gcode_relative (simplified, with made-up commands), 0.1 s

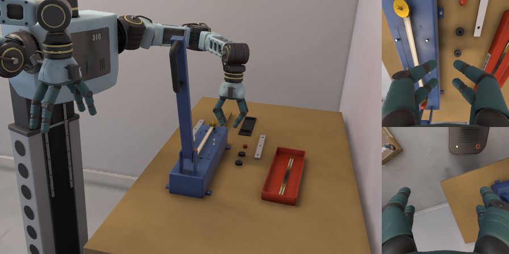R 329 -261 305, 0 0 -100, 0 100 0, 112, tips 19 -66 131, 19 66 131, -19 66 131, -19 -66 131. L 443 299 146, 2 -8 -100, 94 33 0, 26, tips 19 21 131, 19 -21 131, -19 -21 131, -19 21 131. Base. Camera 1035 -813 640, -51 77 -38, 82 57 3

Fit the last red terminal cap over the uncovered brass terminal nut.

T2 G91 G1 X1.1 Y23.2 Z-6.5 A0.0 B0.0 C0.0 S25.6
